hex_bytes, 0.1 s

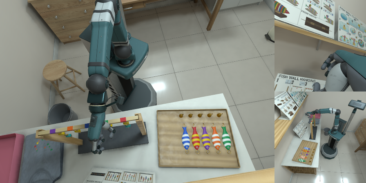R -177 612 49, 26 84 -48, -43 -34 -83, 25, tips 16 19 107, 17 75 108, 6 44 74. Base. Camera 1908, -9 91 40, 99 10 0

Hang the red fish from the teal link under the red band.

8D77A78BA85F7DD748BCF800800800800800800800800800800800800
